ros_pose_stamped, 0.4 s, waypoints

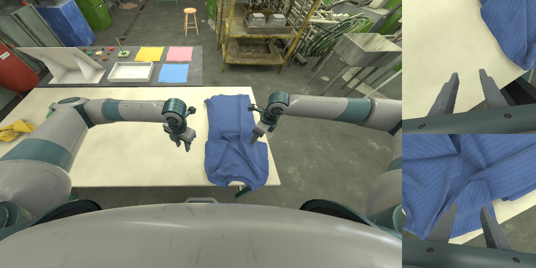R 480 -288 937, 0 0 -100, 76 -65 0, 48. L 421 86 963, 0 0 -100, -50 -87 0, 43. Base. Head 0 58. Camera 125 -2 1558, 53 0 -85, 0 -100 0
right_pose: {position: {x: 0.4798, y: -0.2877, z: 0.9369}, orientation: {x: 0.908, y: 0.418, z: -0.002, w: 0.001}}
right_gripper: {position: 0.0480}
left_pose: {position: {x: 0.4208, y: 0.0857, z: 0.9629}, orientation: {x: -0.966, y: 0.257, z: 0.000, w: 0.001}}
left_gripper: {position: 0.0430}
base: {forward: 0.0000, left: 0.0000, turn_left: 0.000}
head: {pan: -0.002, tilt: 1.011}

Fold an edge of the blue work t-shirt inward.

right_pose: {position: {x: 0.5075, y: -0.1519, z: 0.9066}, orientation: {x: 0.887, y: 0.461, z: 0.002, w: 0.000}}
right_gripper: {position: 0.0510}
left_pose: {position: {x: 0.4208, y: 0.0864, z: 0.9627}, orientation: {x: -0.966, y: 0.257, z: 0.000, w: 0.001}}
base: {forward: -0.0001, left: 0.0000, turn_left: 0.000}
